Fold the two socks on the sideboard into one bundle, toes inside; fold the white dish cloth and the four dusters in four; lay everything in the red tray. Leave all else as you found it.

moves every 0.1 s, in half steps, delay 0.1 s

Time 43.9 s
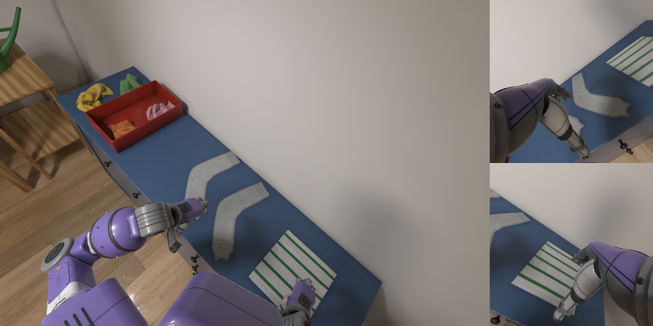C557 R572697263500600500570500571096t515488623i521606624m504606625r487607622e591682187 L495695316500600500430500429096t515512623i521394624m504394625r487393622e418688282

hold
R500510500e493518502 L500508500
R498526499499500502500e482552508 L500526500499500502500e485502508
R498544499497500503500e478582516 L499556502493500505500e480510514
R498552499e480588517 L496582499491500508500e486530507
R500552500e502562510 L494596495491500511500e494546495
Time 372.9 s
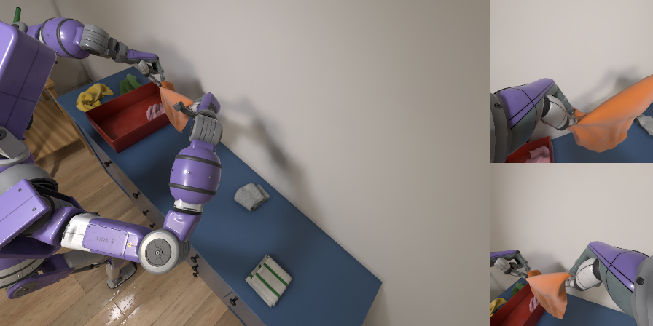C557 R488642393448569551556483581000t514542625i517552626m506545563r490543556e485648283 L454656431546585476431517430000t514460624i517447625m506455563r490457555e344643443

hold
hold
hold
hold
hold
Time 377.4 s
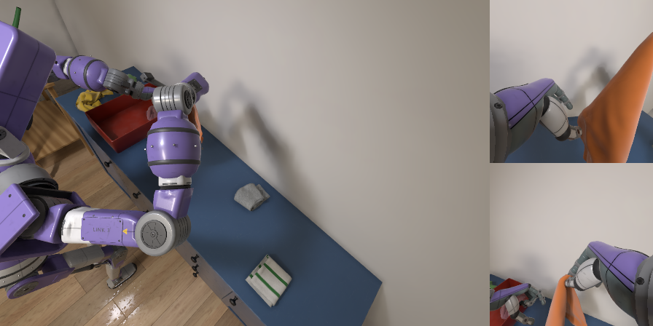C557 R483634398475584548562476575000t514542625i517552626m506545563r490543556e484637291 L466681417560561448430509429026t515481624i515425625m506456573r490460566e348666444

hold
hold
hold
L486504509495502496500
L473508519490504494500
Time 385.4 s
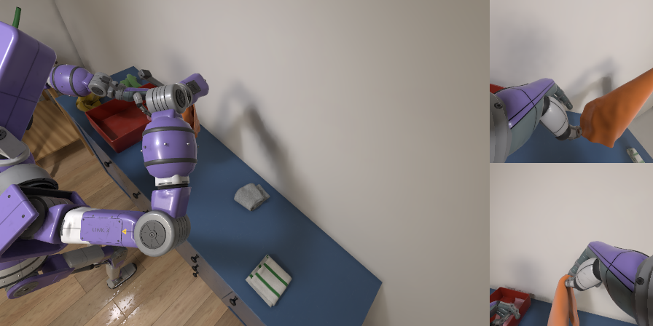C557 R484634399479582554573476564000t514542625i517552626m506545563r490543556e484636291 L447689425569535436432499426025t515481624i515425625m507457574r490460566e323680440

R503502503502516504500 L501498480503486505500
R503502503503518505500e496488502 L500496482503484505500
R500500503503518505500 L502496483505484504500
R500498503502518504500 L501496480503484503500
R503500503502516504500 L503496479503484503500
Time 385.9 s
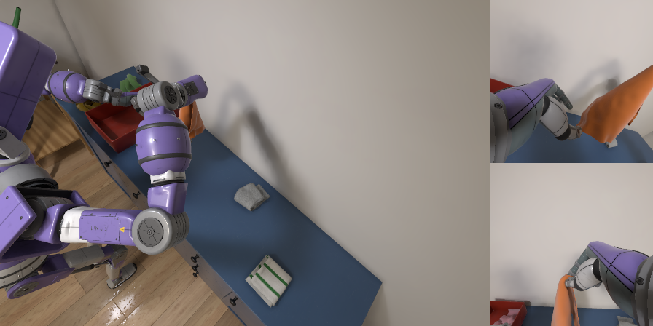C557 R484634400484579559583479551000t514542625i517552626m506545563r490543556e483634291 L447688420576540448444500417025t515481624i515425625m507457574r490460566e325686439

R505502504505514504500 L503498481502484504500
R505502504505514504500 L503498481502484504500
R503502503502516504500 L504498480502486504500
R502500504502514504500 L504498480502486504500
R502500504503514505500 L504498480503484505500
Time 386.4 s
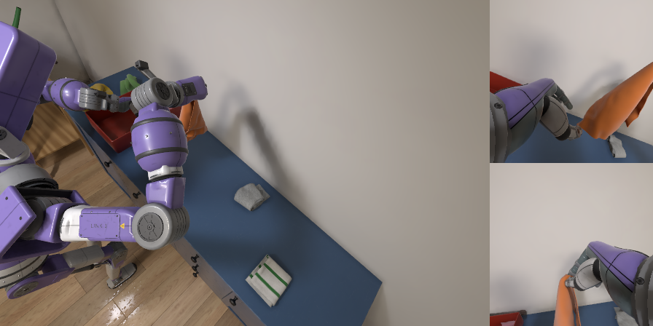C557 R486634401490577563590481538000t514542625i517552626m506545563r490543556e483633293 L448687415581544460456499410025t515481624i515425625m507457574r490460566e331691438

R503500503505514504500 L504498480503484505500
R503500503503514503500 L504498480502486504500e539504497
R503500503502514504500 L504498480502486504500
R502500504503516505500 L504498480502486504500
R505500504505516504500 L506498481502484504500
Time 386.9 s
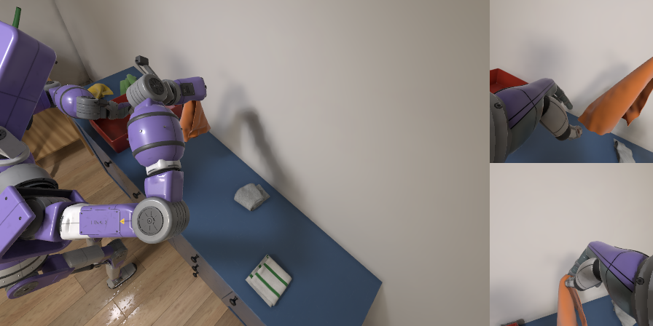C557 R487634402496575566596485524000t514542625i517552626m506545563r490543556e482631296 L449687410584548475471500404025t515481624i515425625m507457574r490460566e345694436

R503500503503514503500 L504498480502484504500
R503500503503514503500 L504498480500486503500
R500500503505514504500 L506498484502488501500
R500502503505514504500 L507500485500488500500
R500502503504516501500 L507500482500488500500
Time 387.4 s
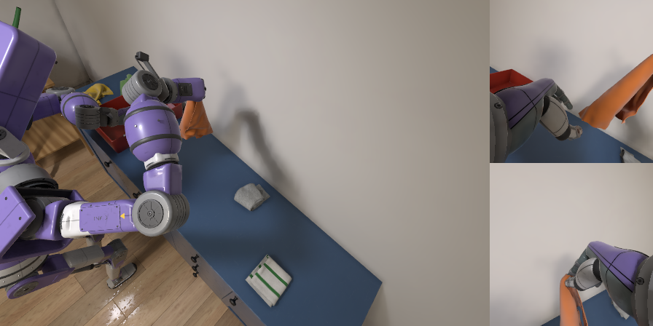C557 R487634403502572569598487511000t514542625i517552626m506545563r490543556e482630299 L451686406585550485483500401025t515481624i515425625m507457574r490460566e355696433

R502502501504516501500e495488512 L507500482500488500500
R503498503504514501500 L507500482500488500500
R500498503506514502500 L507500482500488500500
R500502503505516504500 L507500482500488500500
R503502503503516503500 L507500485500488500500e538496483
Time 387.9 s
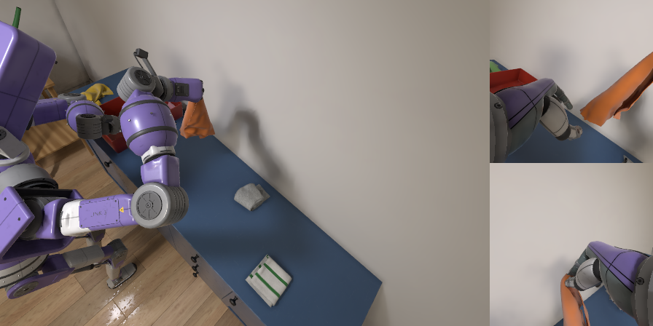C557 R488634404510569572599489497000t514542625i517552626m506545563r490543556e481628302 L453686402587550495494500400025t515481624i515425625m507457574r490460566e365698429

R503500503504514501500 L506502484499488502500e538494483
R500500503504514501500 L507500482500486500500
R500500503504514501500 L506500484500488500500
L504500490
L501500498
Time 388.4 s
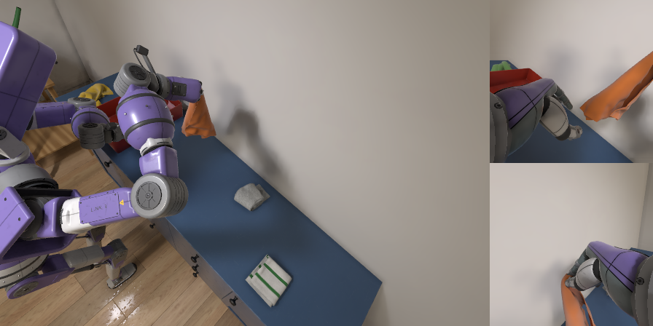C557 R489634404518567572598491484000t514542625i517552626m506545563r490543556e480626306 L454686398587550504505499400025t515481624i515425625m507457574r490460566e375698424

hold
hold
hold
hold
hold
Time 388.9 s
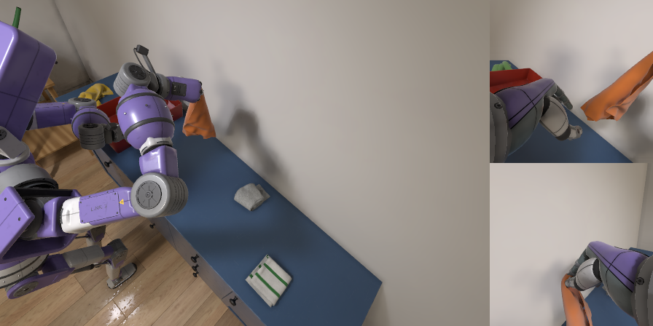C557 R489634404519567572598491484000t514542625i517552626m506545563r490543556e480626307 L454686398587550504505500400025t515481624i515425625m507457574r490460566e376698423

hold
hold
hold
hold
hold
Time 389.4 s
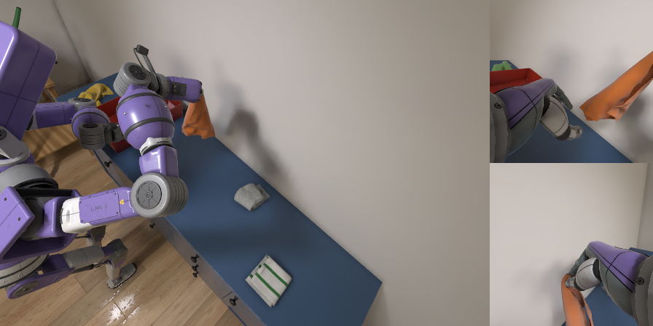C557 R489634404518567572598491484000t514542625i517552626m506545563r490543556e480626307 L454686398587550504505500400025t515481624i515425625m507457574r490460566e376698423

hold
hold
hold
hold
hold
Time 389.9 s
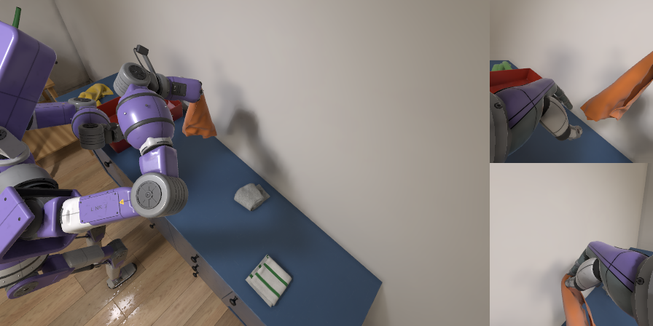C557 R489634404518567572598491484000t514542625i517552626m506545563r490543556e480626307 L454686398587550504505500400025t515481624i515425625m507457574r490460566e376698423

hold
hold
hold
hold
hold
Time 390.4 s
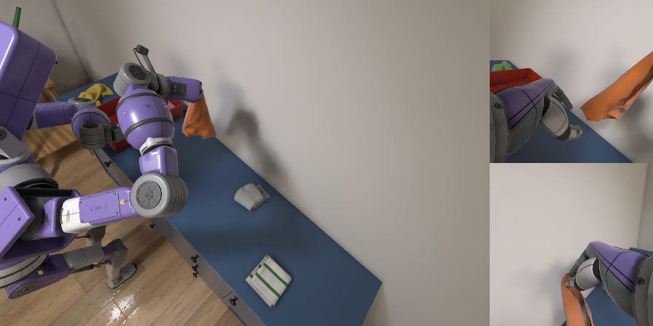C557 R489634404518567572598491484000t514542625i517552626m506545563r490543556e480626307 L454686398587550504505500400025t515481624i515425625m507457574r490460566e376698423

hold
hold
hold
hold
hold
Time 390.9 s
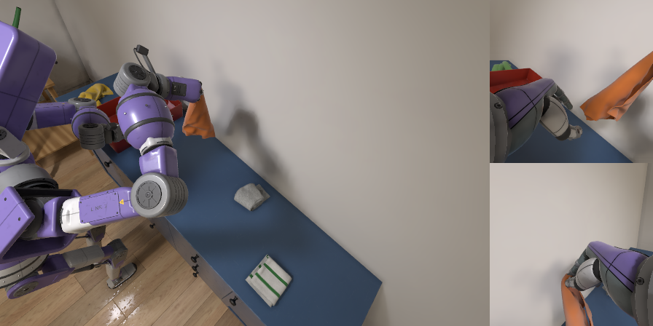C557 R489634404518567572598491484000t514542625i517552626m506545563r490543556e480626307 L454686398587550504505500400025t515481624i515425625m507457574r490460566e376698423

hold
hold
hold
hold
hold
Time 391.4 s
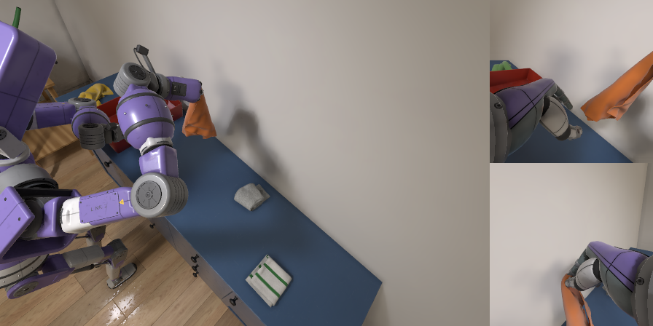C557 R489634404518567572598491484000t514542625i517552626m506545563r490543556e480626307 L454686398587550504505500400025t515481624i515425625m507457574r490460566e376698423

hold
hold
hold
hold
hold
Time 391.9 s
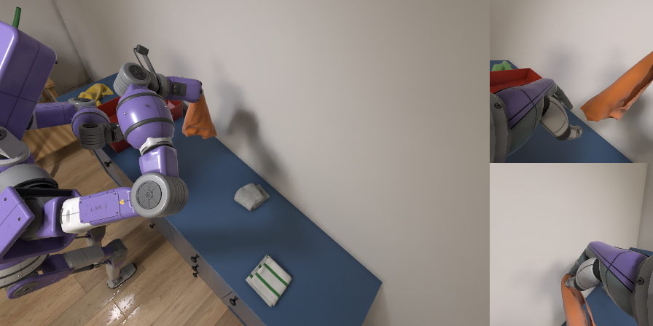C557 R489634404518567572598491484000t514542625i517552626m506545563r490543556e480626307 L454686398587550504505500400025t515481624i515425625m507457574r490460566e376698423

hold
hold
hold
hold
hold
